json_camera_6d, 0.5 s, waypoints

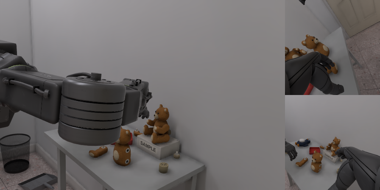R -51 85 856, -41 73 55, 54 -30 79, 81, tips 13 -22 96, 18 101 97, 3 102 98, -11 102 95, -23 97 78. L -276 195 1137, -6 97 25, -91 -15 38, 52, tips 13 -7 105, 18 -71 106, 3 -72 105, -11 -73 102, -23 -71 93. Base. Camera 562, 6 -97 -25
{"right": {"position": [-0.051, 0.085, 0.856], "rotation": [-0.739, -0.618, 0.269, 0.535, -0.295, 0.791], "gripper": 0.081, "thumb": [0.013, -0.022, 0.096], "index": [0.018, 0.101, 0.097], "middle": [0.003, 0.102, 0.098], "ring": [-0.011, 0.102, 0.095], "little": [-0.023, 0.097, 0.078]}, "left": {"position": [-0.276, 0.195, 1.137], "rotation": [-0.401, 0.207, -0.892, -0.914, -0.154, 0.375], "gripper": 0.052, "thumb": [0.013, -0.007, 0.105], "index": [0.018, -0.071, 0.106], "middle": [0.003, -0.072, 0.105], "ring": [-0.011, -0.073, 0.102], "little": [-0.023, -0.071, 0.093]}, "base": [0.000, 0.000, 0.000]}

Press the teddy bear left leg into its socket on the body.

{"right": {"position": [-0.051, 0.084, 0.858], "rotation": [-0.738, -0.618, 0.270, 0.536, -0.294, 0.791], "gripper": 0.081, "thumb": [0.012, -0.023, 0.096], "index": [0.018, 0.102, 0.097], "middle": [0.003, 0.101, 0.098], "ring": [-0.010, 0.102, 0.095], "little": [-0.024, 0.098, 0.078]}, "left": {"position": [-0.276, 0.194, 1.139], "rotation": [-0.401, 0.204, -0.893, -0.914, -0.154, 0.375], "gripper": 0.052, "thumb": [0.013, -0.007, 0.105], "index": [0.018, -0.071, 0.106], "middle": [0.003, -0.072, 0.105], "ring": [-0.011, -0.072, 0.102], "little": [-0.024, -0.074, 0.092]}, "base": [0.063, 0.105, 0.066]}
